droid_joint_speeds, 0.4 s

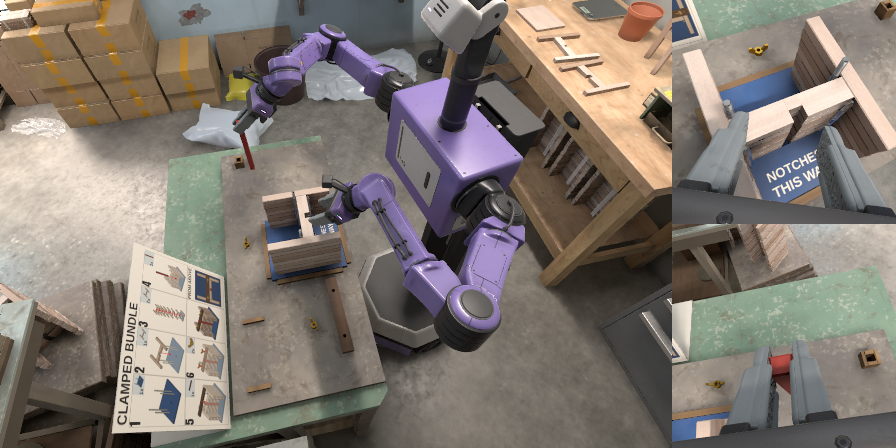R joints 105 75 99 126 35 101 30, 527 -305 330, 71 -13 -69, -19 -98 0, 16. L joints 109 44 82 140 44 69 45, 403 -5 234, 52 -48 -71, -69 -73 -2, 56. Torso joints 748. Base. Camera 567 557 1042, -19 -52 -83, -93 38 -2

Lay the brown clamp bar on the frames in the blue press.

[0.30, -0.73, -0.08, -0.03, -0.15, 0.56, 0.32, 1.00, -0.19, 0.92, -0.18, -0.34, 1.74, -0.43, -2.85, 0.40, -0.001, 0.000, 0.000, 0.000]
